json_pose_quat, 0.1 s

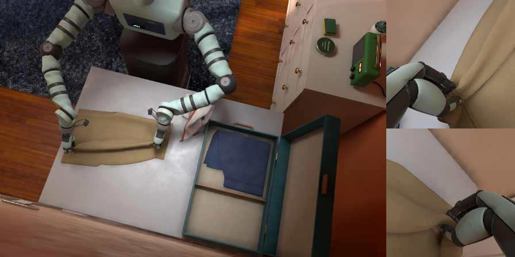R 721 -191 37, 0 0 -100, 100 0 0, 1, tips 15 37 102, 18 51 105, 3 51 104. L 593 191 37, 0 0 -100, -100 0 0, 0, tips 16 -36 102, 19 -50 105, 3 -49 104. Base. Camera 972 361 1495, -32 -2 -95, -25 97 7
{"right": {"position": [0.721, -0.191, 0.037], "rotation": [0.001, 0.708, 0.706, -0.002], "gripper": 0.001, "thumb": [0.015, 0.037, 0.102], "index": [0.018, 0.051, 0.105], "middle": [0.003, 0.051, 0.104]}, "left": {"position": [0.593, 0.191, 0.037], "rotation": [0.001, -0.706, 0.708, 0.000], "gripper": 0.000, "thumb": [0.016, -0.036, 0.102], "index": [0.019, -0.050, 0.105], "middle": [0.003, -0.049, 0.104]}, "base": [0.000, 0.000, 0.000]}

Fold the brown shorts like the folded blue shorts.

{"right": {"position": [0.722, -0.191, 0.037], "rotation": [0.003, 0.708, 0.706, 0.000], "gripper": 0.000, "thumb": [0.016, 0.055, 0.092], "index": [0.017, 0.034, 0.098], "middle": [0.004, 0.043, 0.101]}, "left": {"position": [0.594, 0.191, 0.036], "thumb": [0.016, -0.056, 0.092], "index": [0.016, -0.032, 0.097], "middle": [0.004, -0.042, 0.101]}}
